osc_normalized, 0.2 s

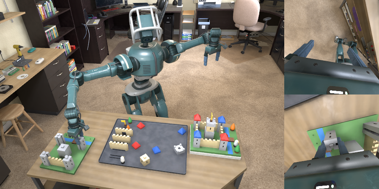R 293 -668 83, 0 0 -100, 68 -73 0, 35. L 358 342 315, 0 0 -100, 0 -100 0, 110. Base. Camera 1262 -794 1006, -71 42 -57, 54 84 -5

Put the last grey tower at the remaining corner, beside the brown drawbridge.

[0.000, 0.000, 0.000, 0.000, 0.000, 0.000, 0.18, 0.000, 0.000, 0.000, 0.000, 0.000, 0.000, -1.00, 0.000, 0.000, 0.000]
